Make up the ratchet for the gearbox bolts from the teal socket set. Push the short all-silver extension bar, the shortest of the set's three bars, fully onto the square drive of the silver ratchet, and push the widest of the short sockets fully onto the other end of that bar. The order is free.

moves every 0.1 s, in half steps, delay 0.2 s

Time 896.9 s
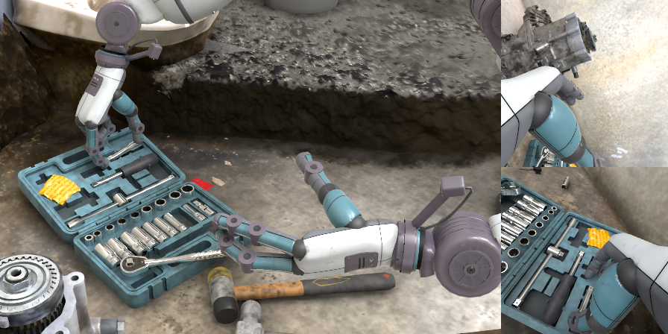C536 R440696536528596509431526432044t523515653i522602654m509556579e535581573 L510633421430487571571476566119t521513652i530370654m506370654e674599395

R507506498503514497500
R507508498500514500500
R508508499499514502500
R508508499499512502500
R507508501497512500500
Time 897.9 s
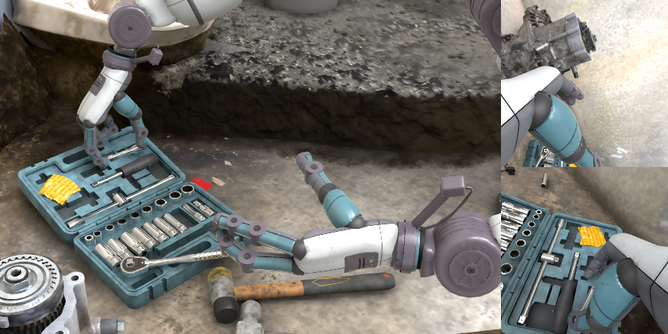C536 R441696534528596502418524448042t523516653i522601654m509556579e540583579 L510633421430487571571476566119t521513652i530370654m506370654e674599395

R506508502
hold
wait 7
R500502500500500500500
hold
Ri501487499
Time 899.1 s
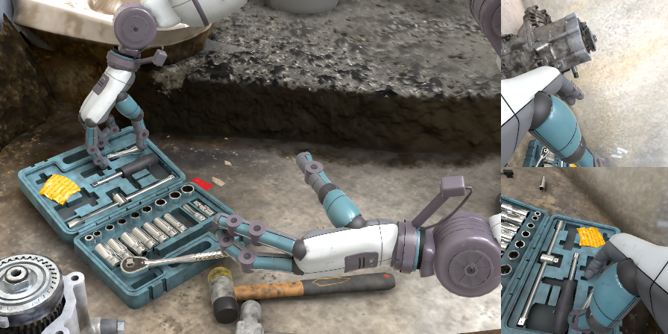C536 R441696534525597500417521448041t523517653i522601654m509556579e542584581 L510633421430487571571476566119t521513652i530370654m506370654e674599395

hold
R500500500500500500500
hold
hold
hold
R500502500t498510499i501488499
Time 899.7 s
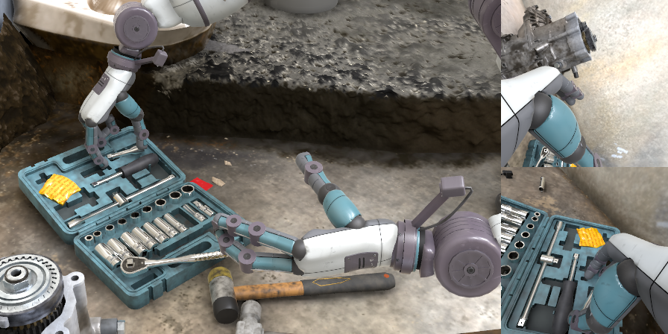C536 R441696534525597500417521448041t523516653i522601655m509556579e543584582 L510633421430487571571476566119t521513652i530370654m506370654e674599395

R503506503500498500500t499505500i500494500
R505508504499498502500t500501500i500501500
R506508505t500499500
Ri500501500
R504504501t500498500i500501500
R506498499t500497500i500502500
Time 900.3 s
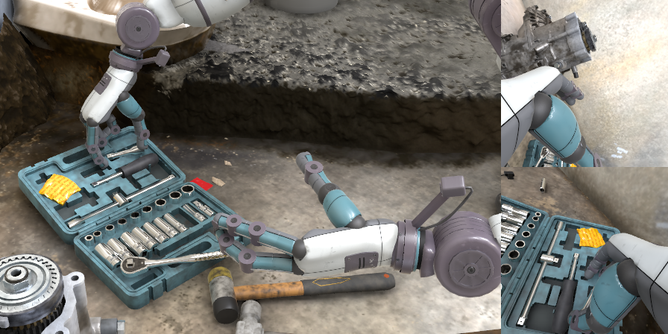C536 R442696534523597499417519447042t523516653i522602654m509556579e543585582 L510633421430487571571476566119t521513652i530370654m506370654e674599395

R505490497t500496501i500504501
R505480497
R504470495t500497500i500502500m500499503
R504468495t499497500i500501500m500499508
R503478497t498497500i499502500m500498509
